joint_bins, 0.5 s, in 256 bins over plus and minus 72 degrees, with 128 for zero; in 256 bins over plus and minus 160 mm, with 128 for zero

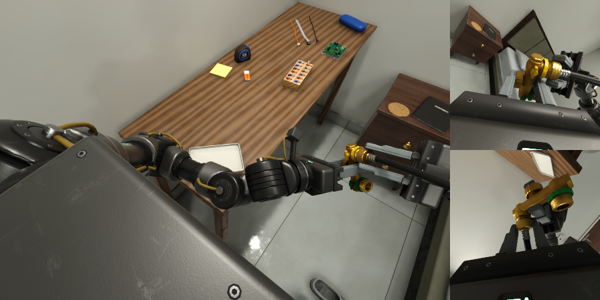R joints 60 37 -65 102 -36 30 16, 490 -13 258, -16 98 -15, -72 -22 -66, 30. L joints 33 27 -77 127 36 -45 -119, 500 -1 202, 80 -59 -13, -38 -66 64, 36. Torso joints 718. Camera 108 45 644, 46 37 -81, 62 -78 0

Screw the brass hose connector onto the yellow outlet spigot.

84 127 146 158 169 74 172 3 128 128 128 128 128 128 128 0 128
